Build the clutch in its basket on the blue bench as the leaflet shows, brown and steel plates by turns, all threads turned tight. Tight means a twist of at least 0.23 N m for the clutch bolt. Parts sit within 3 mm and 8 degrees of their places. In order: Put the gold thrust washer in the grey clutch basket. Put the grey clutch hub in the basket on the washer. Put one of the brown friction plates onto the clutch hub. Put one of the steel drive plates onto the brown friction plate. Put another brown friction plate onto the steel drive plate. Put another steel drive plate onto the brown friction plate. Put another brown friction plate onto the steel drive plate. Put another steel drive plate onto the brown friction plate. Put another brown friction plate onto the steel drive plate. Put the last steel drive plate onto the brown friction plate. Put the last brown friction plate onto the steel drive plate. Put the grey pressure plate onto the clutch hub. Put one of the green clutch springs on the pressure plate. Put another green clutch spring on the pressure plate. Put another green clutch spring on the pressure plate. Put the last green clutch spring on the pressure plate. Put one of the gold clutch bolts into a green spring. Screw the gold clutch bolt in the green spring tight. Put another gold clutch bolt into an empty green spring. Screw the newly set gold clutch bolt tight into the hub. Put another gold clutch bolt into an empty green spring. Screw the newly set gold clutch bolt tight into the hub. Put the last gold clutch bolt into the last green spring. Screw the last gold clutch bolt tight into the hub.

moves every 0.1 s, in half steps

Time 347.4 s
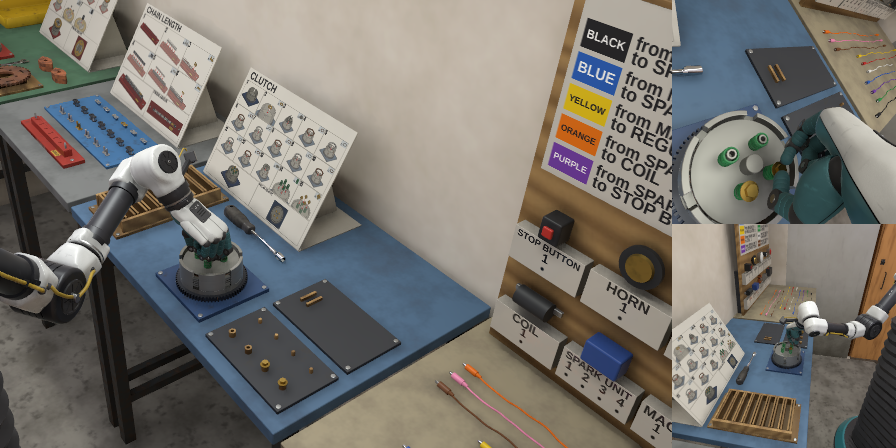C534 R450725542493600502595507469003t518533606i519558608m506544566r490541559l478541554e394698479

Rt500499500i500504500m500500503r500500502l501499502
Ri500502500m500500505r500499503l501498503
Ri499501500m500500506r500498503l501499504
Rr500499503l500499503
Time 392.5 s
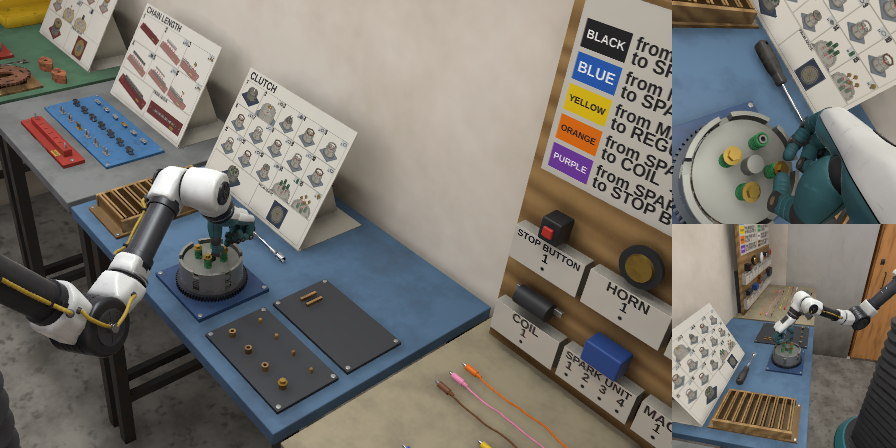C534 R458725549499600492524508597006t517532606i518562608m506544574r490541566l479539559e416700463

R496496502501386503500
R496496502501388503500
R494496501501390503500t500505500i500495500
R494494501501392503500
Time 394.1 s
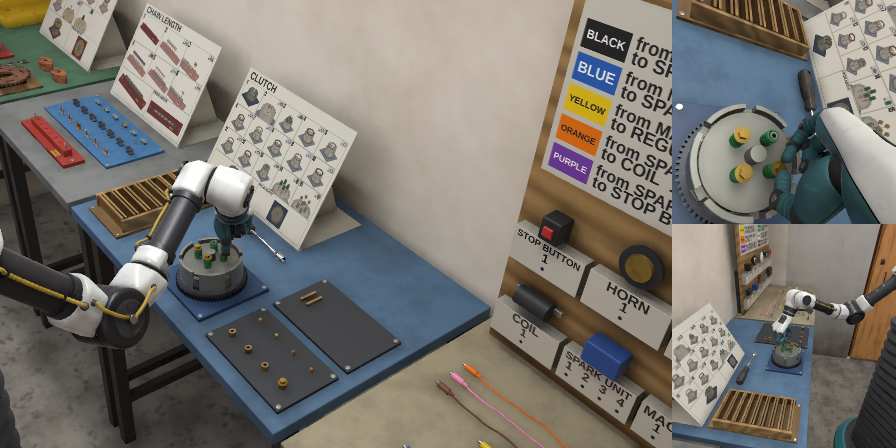C534 R459725549500600492499508600002t517535606i519559608m506544565r490541558l479540553e423695463

R495498497501612498500t502511495i502489494
R495496497501612498500m500501498r500501498l500501499
R495498497501612498500
R495498497501614498500
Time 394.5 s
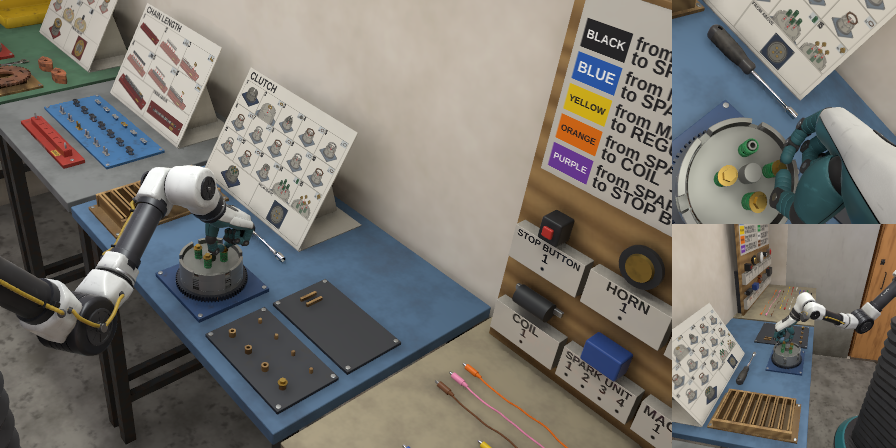C534 R458725548495600495572507569000t517536606i520557607m506545563r490542556l478541551e410701465

R494498498498614499500
R494498498498614499500
R494498498498614499500
R496498500499602497500
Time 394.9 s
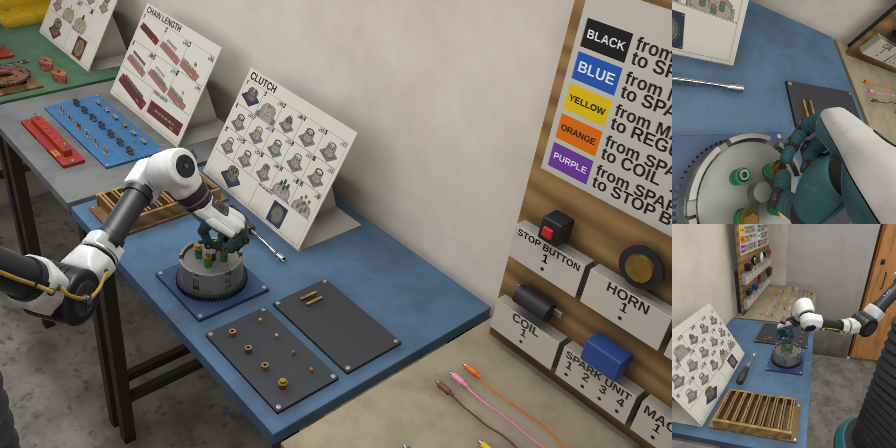C534 R458725547492600500600508496000t517536606i520557608m506545563r490542556l478541551e400697478

R496498500499582497500
R496498500498538499500t501506497i500494497r500501500
R497498501498476499500t500501500i500499500r500500499
R499498502500426500500t500498500i500502500r500499500
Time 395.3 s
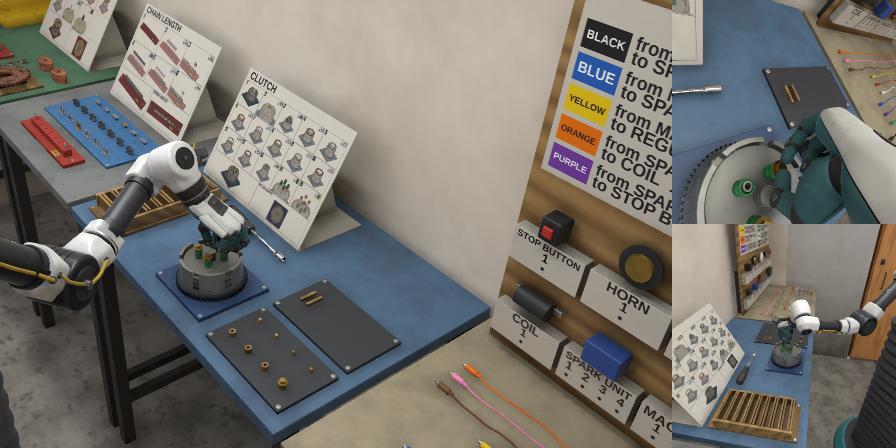C534 R458725548493600501599507486000t517536606i520557608m506545563r490542556l478541551e400694483

R499498502499398502500t500496500i500503500r500499500
R502498501500388500500i500503500
R501496503500384500500t500499500i500503500m500500501
R498496503500382500500
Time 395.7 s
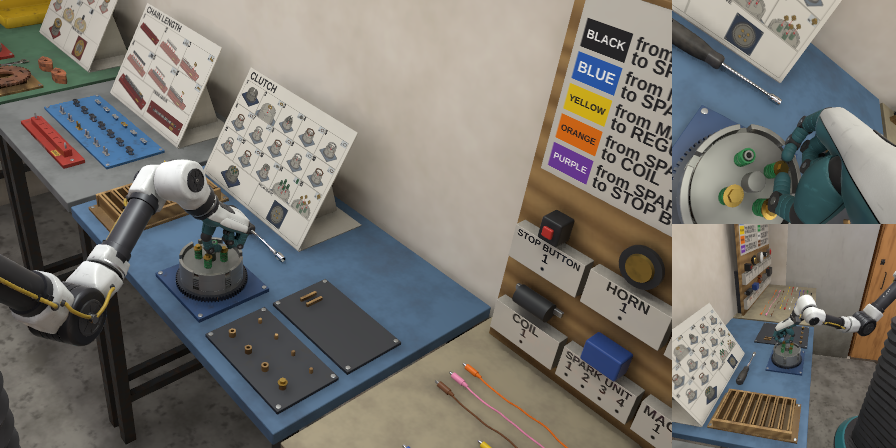C534 R458725548494600494578508562005t517533606i520561608m506545563r490541556l478541551e405701470

R498496503502384501500m500499502r500500502l500499501
R496496502502382501500t500499500i499500500m500499505r500498503
R496494502502382501500i499500500l500499502
R496494502502384501500m500500505r500498503l501499505
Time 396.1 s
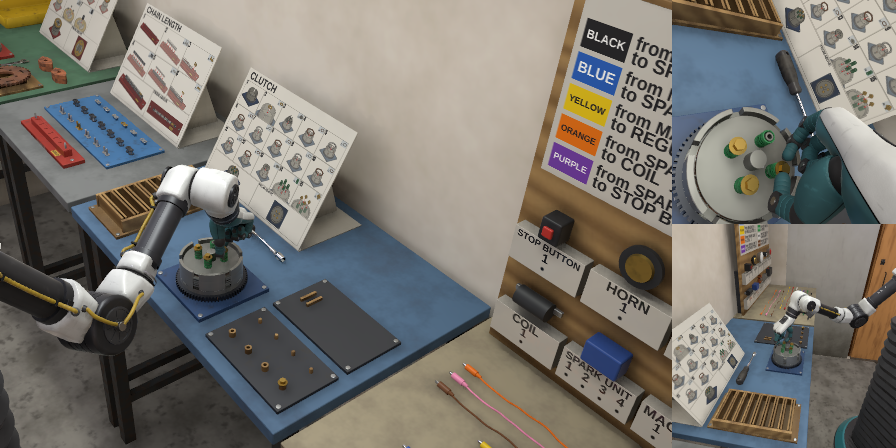C534 R458726549501600491506509599005t517532606i519561608m506544568r490539559l478540553e419698463

R496494502501386503500i499500500m500500505r500501505
R496494502501388503500t501504500i500496500m500500505r500501506l501499506
R494492501501390503500
R494494501501396503500i500495500m500500502l500500502
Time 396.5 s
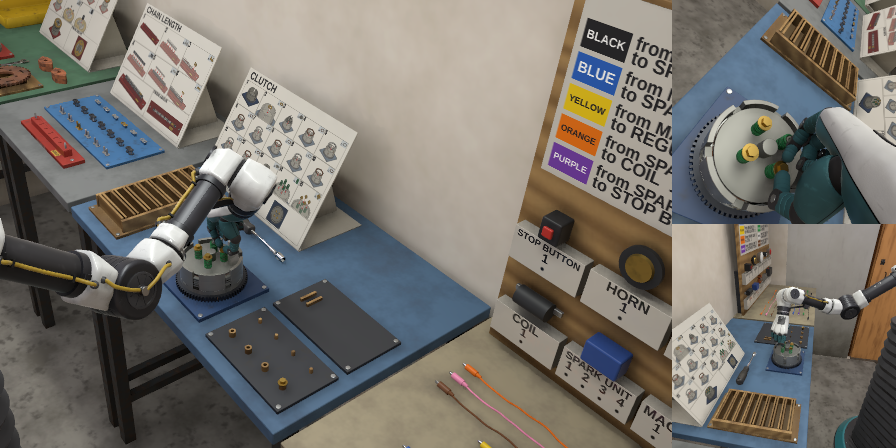C534 R458726549506600494432509573002t518534606i518560608m506544574r490540565l479539560e427687472

R494494498501408503500t500500499i500498498
R494494498502424501500t500504497i501494496m500500498r500500498l500501498
R495494497502462501500t500509495i502491494m500500497r500500497l501500497
R497494498500504500500t500508496i501492496m500500497l501500497
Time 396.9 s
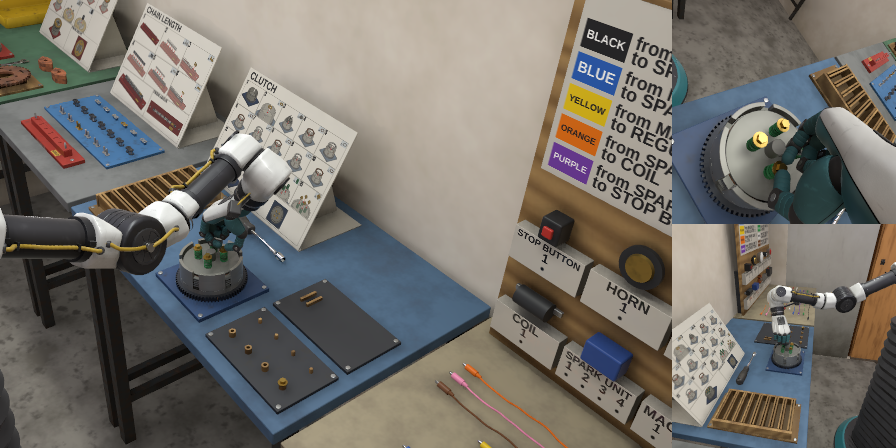C534 R458725549506600497408507540000t518535605i519557606m506543572r491540563l479539557e427674485

R499498497498546499500t500509496i501493497m500500497r500500497l501500497
R499498497501574498500t501510496i501492497m500500497r500500497
R499498497501590498500t502511495m500500497l500500498
R499498497500600500500i502492496m500500497r499500497l500500498
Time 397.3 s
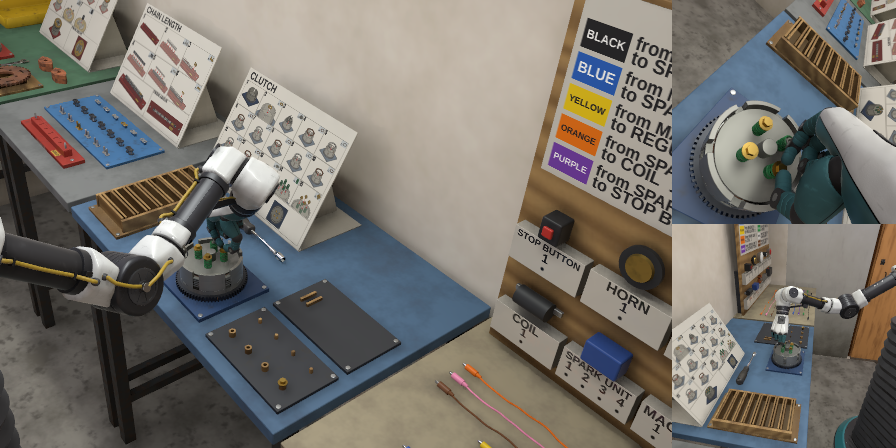C534 R458725549505600493442508581000t517535606i519556607m506544568r491540560l479539555e428686473

R499498497500606500500
R498500496501610498500t503511494i502491495m500500497r500501498l500501498
R498500496501612498500
R495500497501614498500
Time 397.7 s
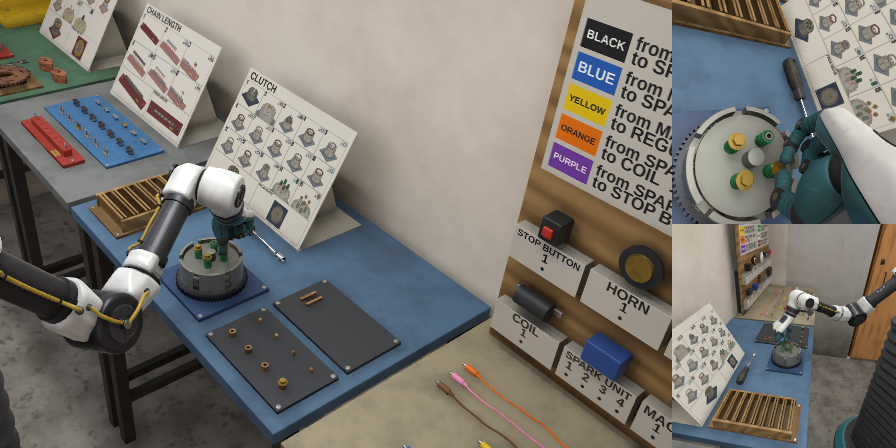C534 R459725549499600492517508598000t517536606i520556607m506544565r490541558l479540552e421697462

R495500497501614498500m500501498r499501499l500501499
R495500497500612500500
R495500497500612500500
R495500497499614497500r500501499l500501499
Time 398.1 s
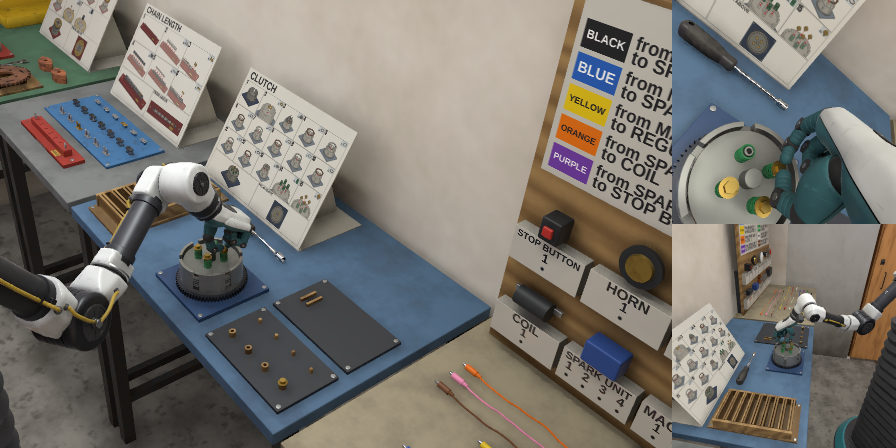C534 R458725548493600496583508555000t517536606i520556607m506545563r490541557l478541552e407701468

R494500498499614497500
R494500498498614499500
R494500498498604499500
R493500500498584499500
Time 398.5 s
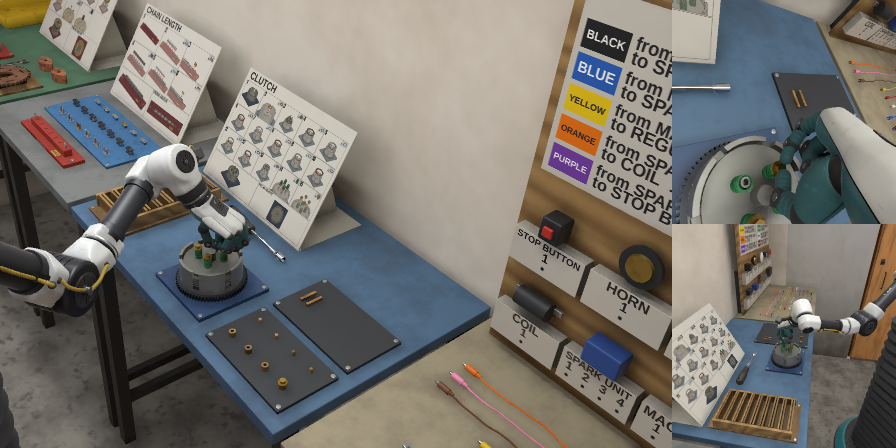C534 R458725547493600501598507482000t517536606i520556607m506545563r490542556l478542551e400695481

R494498501498556499500t502507497i500495498
R496498500498528499500t500501500i500499500
Rt500498500i500502500
R496498500500502500500t500496500i500504500
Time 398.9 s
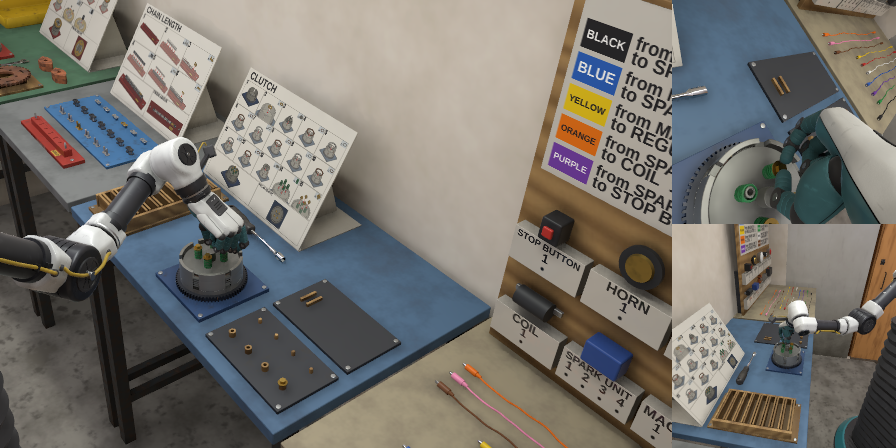C534 R457725548493600502593507464001t517535606i520557607m506545563r490542556l478542551e400691486

R497498501
Rt500498500m500500502r500499501l500499501
Ri499502500m500499506r500497503l500500503
Rt501500500i498502500m500498507r500499506l500499504
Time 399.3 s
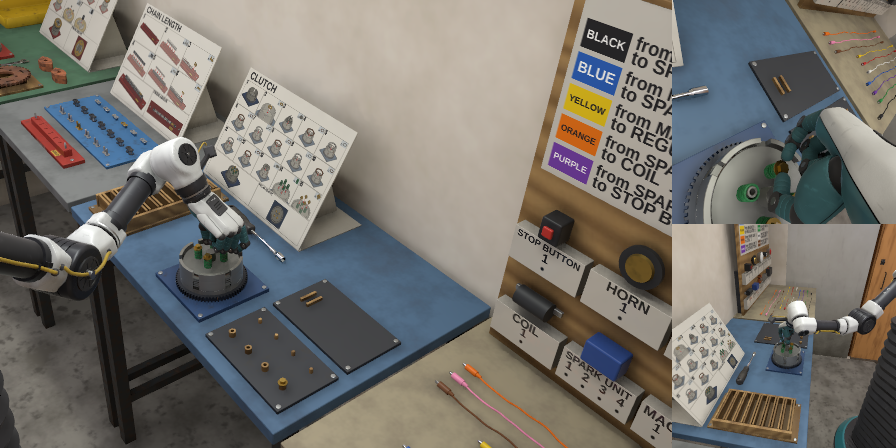C534 R457725548493600502593507464005t517532606i520561607m506544567r490540558l478542553e400691486

Rm500499507r500500505l501498506
Ri499501501m500500505r500499503
Rr500500502l500500502
R498496499500486500500m500501502r500500502l500500502
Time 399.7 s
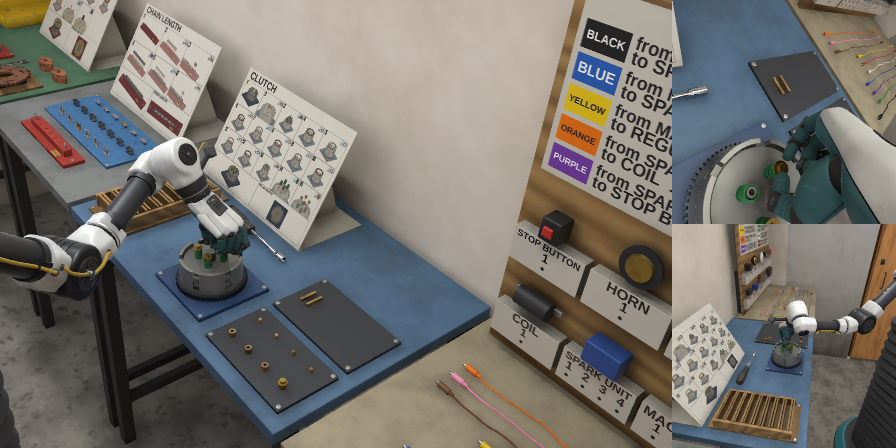C534 R457725548493600502593507465006t518532606i518562608m506543573r490540563l478540558e400691486

R499498497501454498500r500501503
R499498497501422498500r500500502
R501496498500400500500r500500502l501499501
R502494501500388500500r500500501
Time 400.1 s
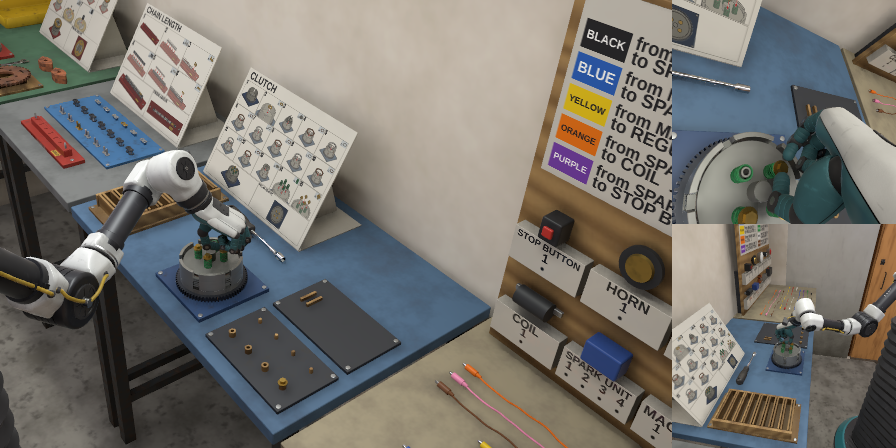C534 R458725548493600498597507523006t518532606i518562608m506544574r490540566l479539560e400698477

R499496502500384500500
R498496503502384501500
R498496503502384501500
R498496503502384501500
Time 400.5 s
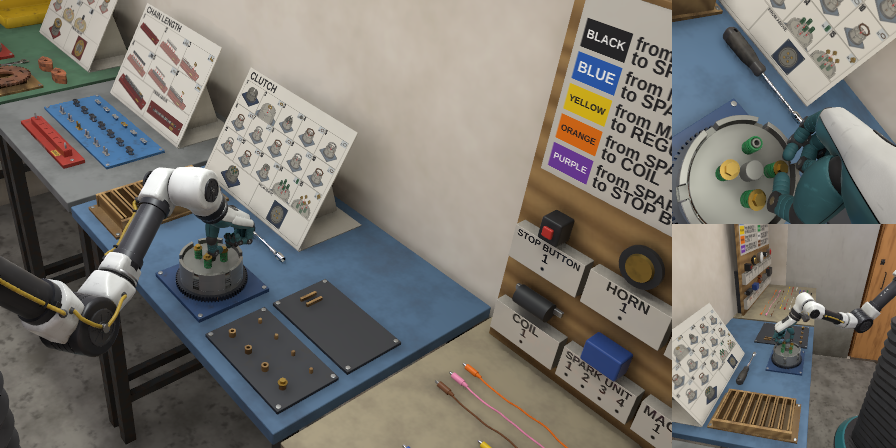C534 R458726548497600493547508588006t518532606i518562608m507544574r490540566l479539560e411701465

R496496502502384501500
R496496502501384503500
R494496501501386503500
R494494501501390503500t500505500i500495500
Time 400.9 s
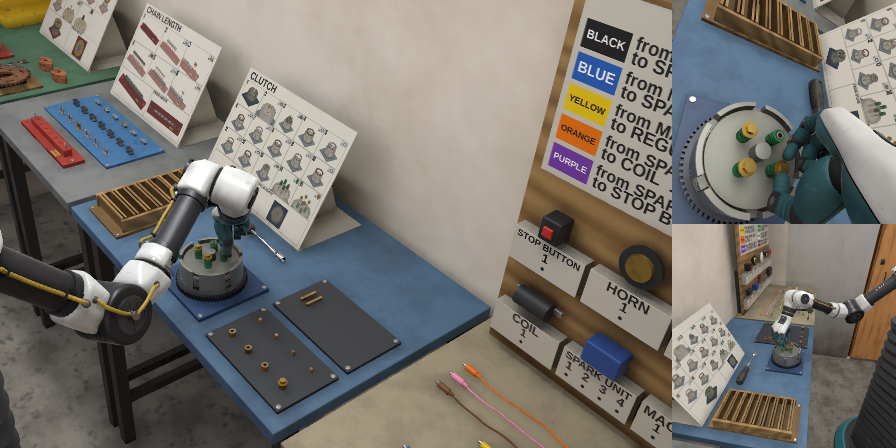C534 R458726549503600493467508594006t518532606i518562608m507544574r490540566l479539560e425694464

R494494501501392503500
R496494500499396502500i500495500
R494494498500408500500t500500499i501497498l500500499
R494496498500422500500t500504497i501493496m500500498r500500498l500500498
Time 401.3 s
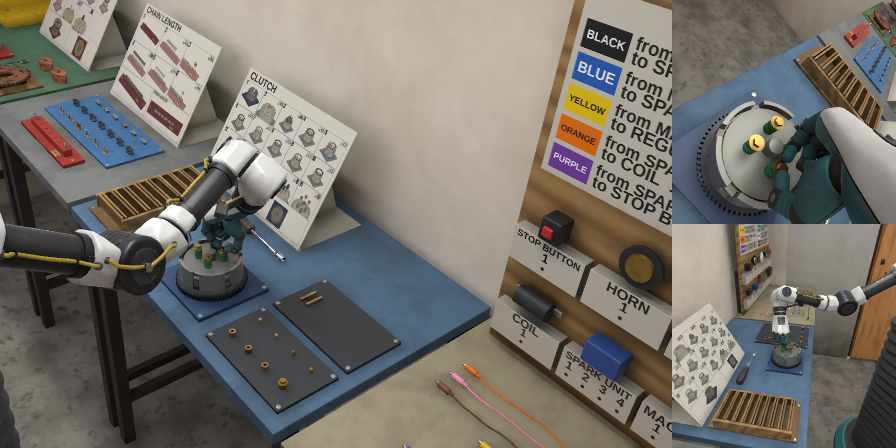C534 R458726549507600496413508549003t518534606i518560609m507544574r490540566l479539560e428680479

Rt500508495i502490493m500500497r500500497l500500497
R497494498499500502500t500505497i501493496m500500497r500500497l501500497
R499496494500544500500t500504499i501495497m500500497r500500497
R500496496500576500500t500503499m500500497r500500497l501501497
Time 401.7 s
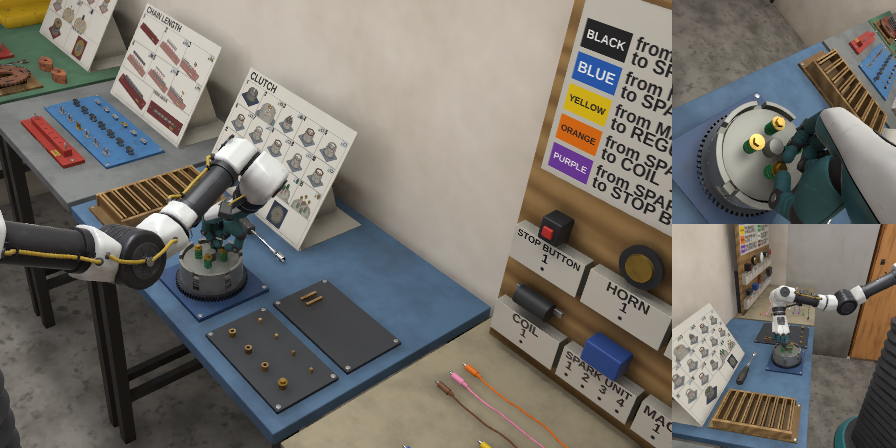C534 R458725549506600496418508557002t517535606i518559608m507544570r490540562l479539556e428679480

R500496496500592500500m500500497r500500497
R499498497500602500500t501505498i501494497m500500497r500500497l500500498
R499498497501608498500m500500497r500501497l500500498
R498498496501612498500t502506498i501495498m500500497l500501498
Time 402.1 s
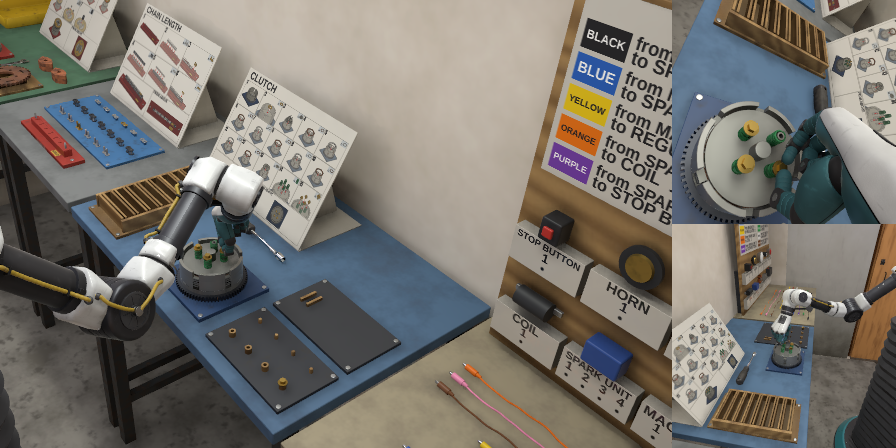C534 R458725549502600492478508597000t517536605i519557607m507544566r490540559l479540553e426692465

R498498496503614499500t502506497i501494498
R498500496503616499500t502507497i501493497r499502499
R498500496501614498500l500501500
R498500496498614499500t502508496i502492496
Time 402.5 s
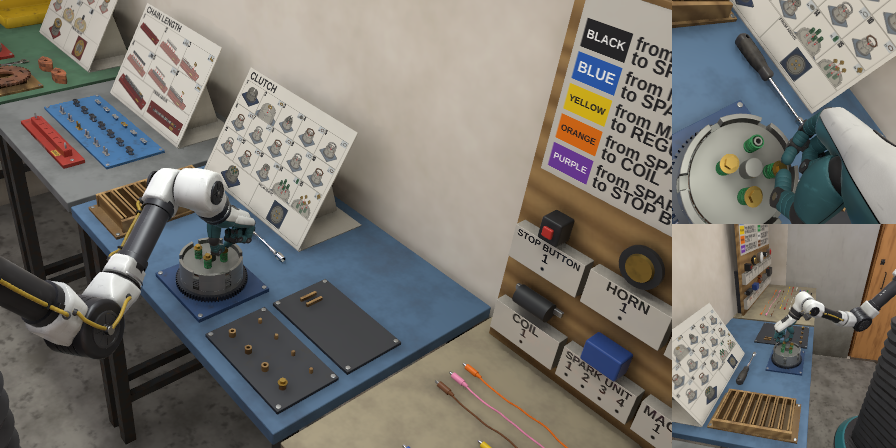C534 R458725548496600494557507582000t517536606i519557607m507544565r490542557l479541552e413701463

R495500497498616499500t502509495i502491495m500501500
R495500497498614499500
R495500497499614497500t501510495i501490495m500501499r500501499l500500499
R494500498499614497500
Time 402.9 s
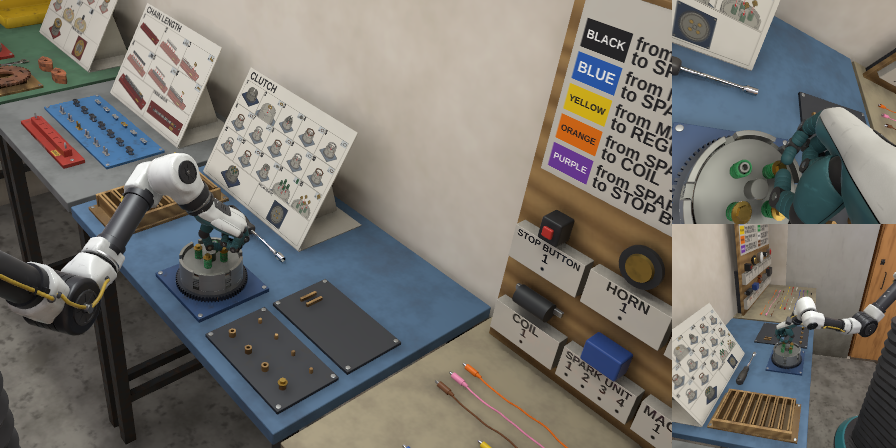C534 R458725548493600499599507513000t517536606i519557607m507545564r490543557l478542552e402699475

R494500498498606499500
R495500497498584499500
R495500497498558499500t501507497i501494497
R497498498500528500500t500501500i500499500
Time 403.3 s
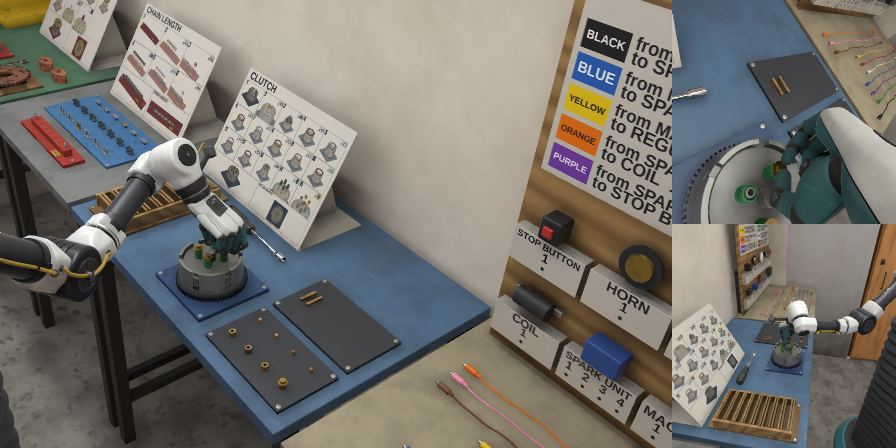C534 R458725548494600503592507461000t517536606i519556608m507545564r490543557l478541551e400691486

R497498498500510500500t500498500i500502500
Rt500496502i499504500
Rt500496501
Ri500502500
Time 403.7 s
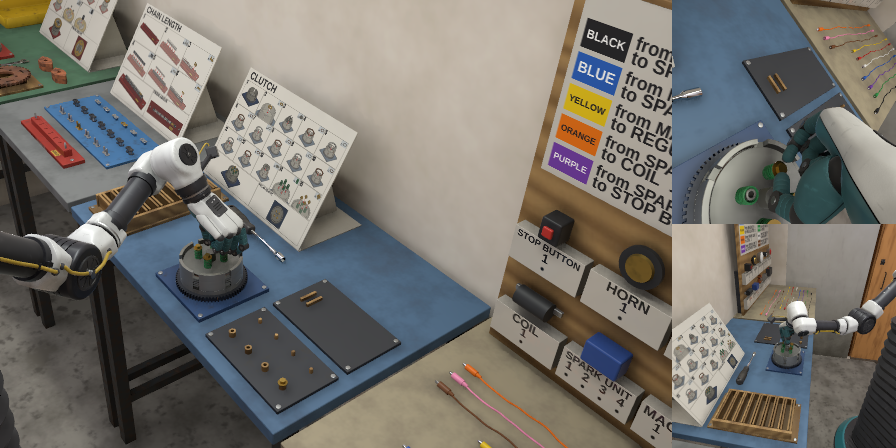C534 R458726547494600503591507460006t517532607i518560608m507545564r490543557l478541551e400691486

Rt500500499i500502500m500499502r500499502l500500501
Rm500499505r500498504
Rm500498507r500500504l501498505
Rt501500500m500499507r500500504l500499503
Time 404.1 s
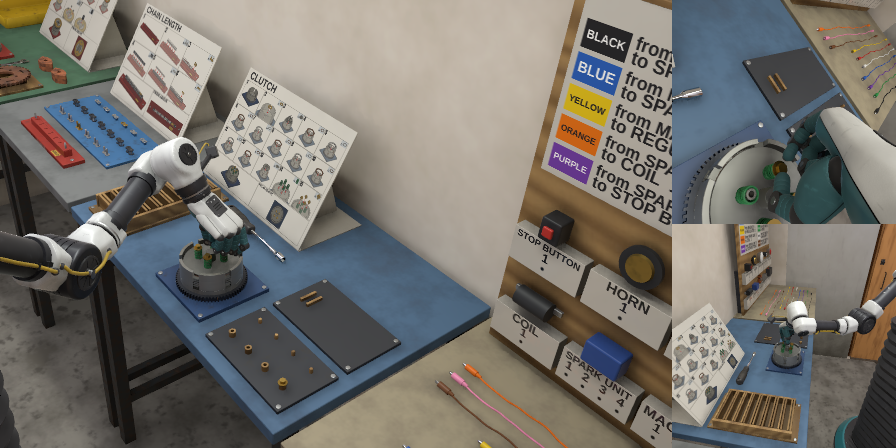C534 R458726547494600503591507460005t517533606i518562608m507543570r490542561l478540555e400691486

Rm500500505r500500503
Rl500500502
Rm499500502r500500502
R497496501500488500500r500500502
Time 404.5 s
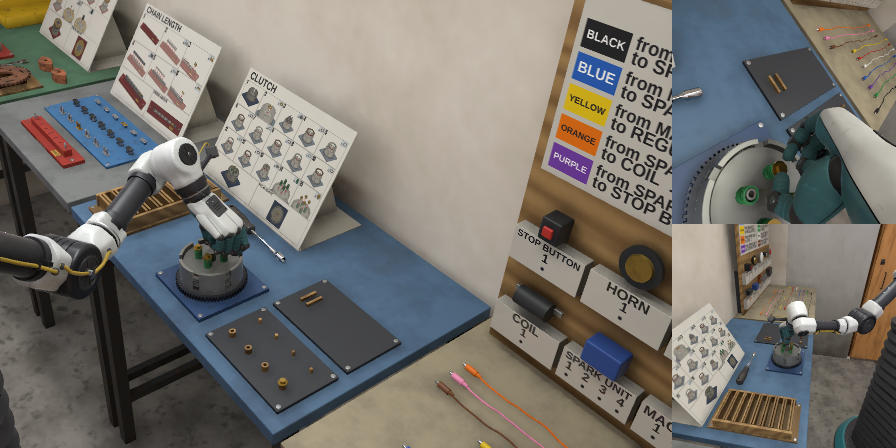C534 R458725548494600503592507460005t518532606i518562608m506543574r490542564l478540557e400691486

R497498501500456500500l500500502
R500498500500424500500r500499501
R500496500500404500500r500499501l501500501
R502496501500392500500l501500501
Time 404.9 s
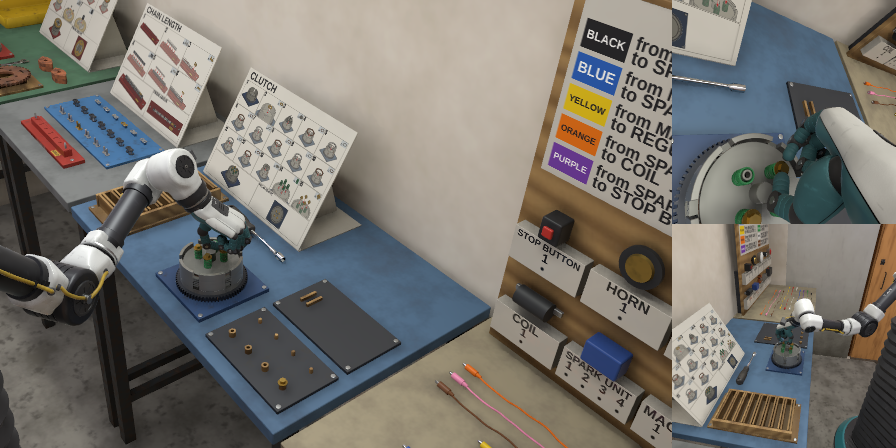C534 R458726548493600498599507516005t518532606i518562608m506543574r490541565l478540559e400697478

R499496502500390500500r500499501
R499496502502388501500l500499501
R499496502502388501500
R499496502502388501500t500505500i500495500
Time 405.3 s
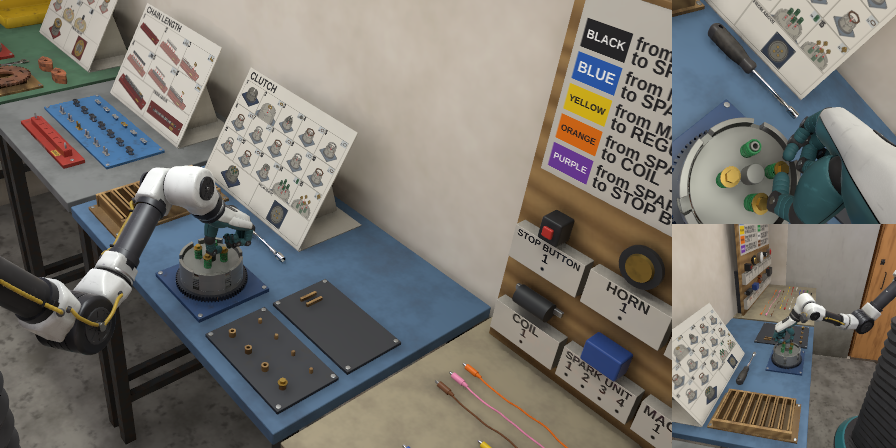C534 R458726548496600493557508582005t518533606i518562608m506543574r490540566l478539560e409701466

R496496502502388501500
R496496502502392501500t500501500i501495500
R496496502502404501500i501498499
R497496501501432503500t500504497i501494496m500501498r500501498l501500498
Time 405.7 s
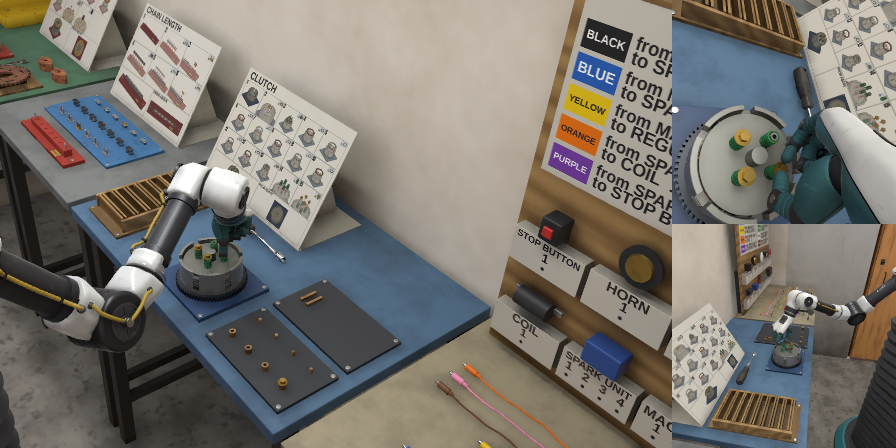C534 R458725549502600493487507599002t518534607i519559608m506543574r490540566l478539560e422696463

R497498501499474502500t500509495i501491494m501500497r500500497
R498498499499520502500t500506497i500495497m501500497r500500497l501500497
R497498498500560500500m500500497r500500497
R498498496500586500500i501496498m500500497r500500497l500500497
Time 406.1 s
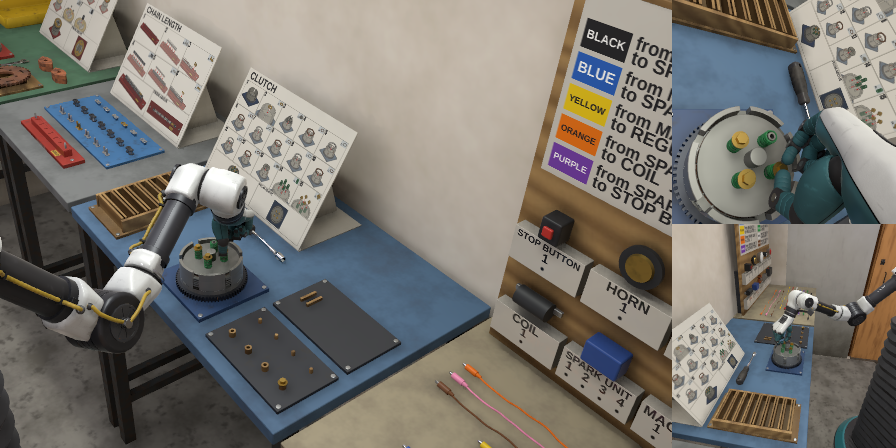C534 R458725549500600493509507599000t518535606i519556606m506543570r490540562l479539556e422697462

R498498496500598500500t501508496i501494497m500500497r500500497
R498498496500600500500i501493497m500500497r500500497l500501498
R498498496500598500500t501509496i501492497m500500497l501501498
R496498495498598499500i502491496m500500497r500501498
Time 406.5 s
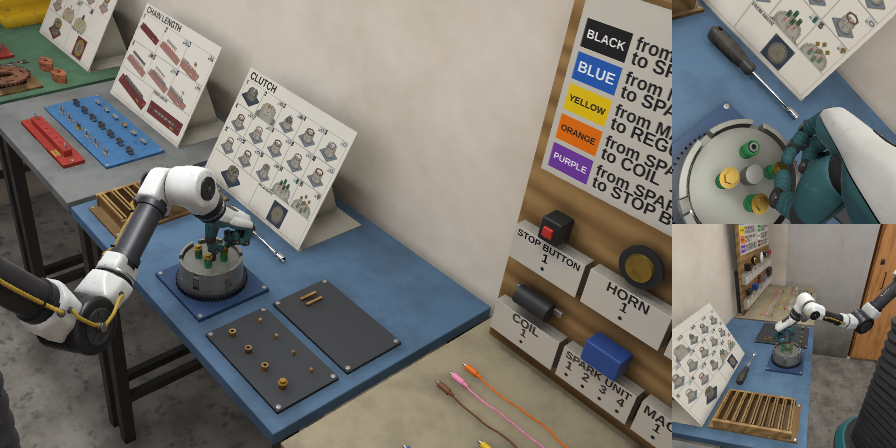C534 R458725548494600495571507570000t518535606i519556607m507543566r490540559l479540553e410701465

R496498495498600499500t501511495i502490495m500501498r500501498l500501498
R495500497498592499500
R495500497498572499500t501511494m500501498r499501498
R495500497498550499500t501507497i501494497m500500499r500501499
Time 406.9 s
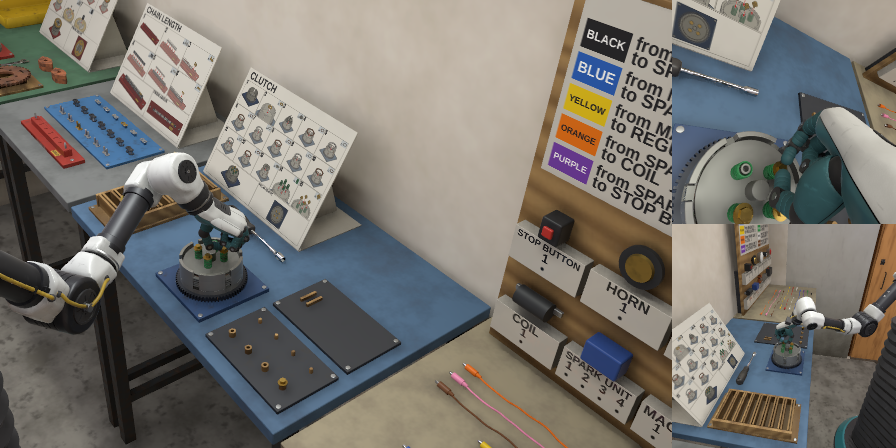C534 R458725548493600499598507519000t518536606i519556607m507545564r490541557l478541552e401699475

R497500498500524500500t500501500i500499500m500499500r500500501
R497498498500508500500t500498500i500502500m500499501l500500501
Rt500496500i500504500
hold
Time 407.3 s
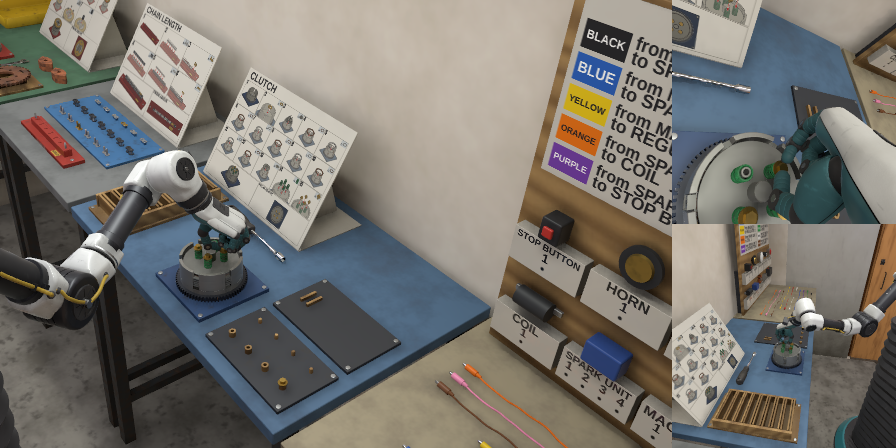C534 R458726548493600499599507513003t517533606i519559607m507544564r490541558l478541553e400698477

Rt500498500i500503500m500500503r500500502l500500501
Ri499502500m500500506l501498503
Rm500500506l500499502
Rm500500506r500500502l500500502
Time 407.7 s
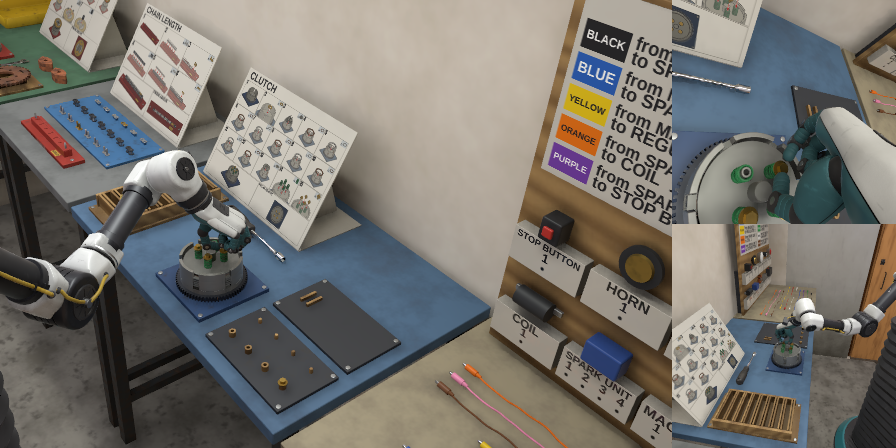C534 R458726548493600499599507513006t517532606i518562607m507543570r490541560l478540555e400698477

Rl500500502
Rr500500502
R497496501500490500500m500500502r500500502l500500502
R497498501500464500500r500500502
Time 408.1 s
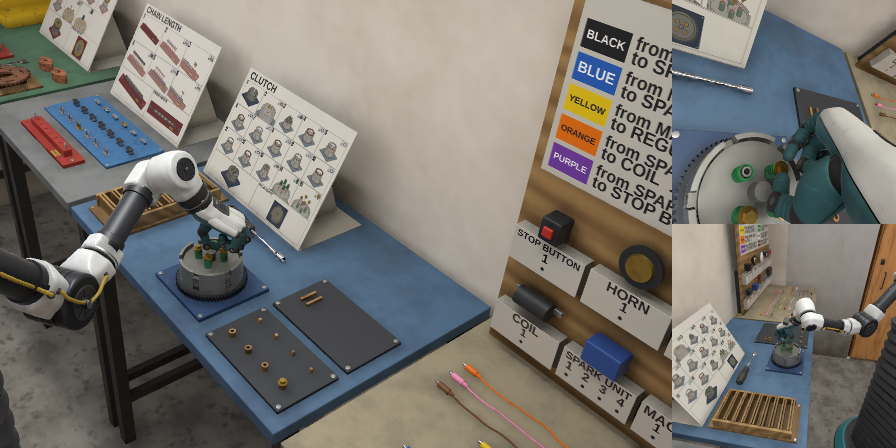C534 R458725548493600499598507519006t517532606i518562607m507543574r490541563l478540557e401698476

R498498499500438500500r500500502l500500502
R498498499500420500500r500500502
R500496500500412500500t500505500i500495500r500499502l501499502
R499496502500408500500
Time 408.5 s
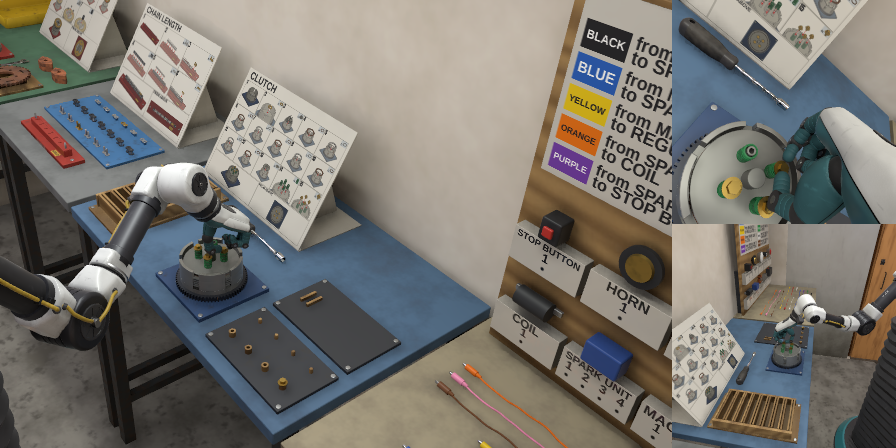C534 R458726548495600494571508570003t518534606i518560608m507543574r490540565l479539560e406701468

R498496503502412501500i501495500
R496496502502422501500t500501498i501497498m500500499l500500499
R497496501502444501500t500505496i501494495m500500497r500500498l500500498
R497498498502482501500t501508495i501492495r500500497l501500497
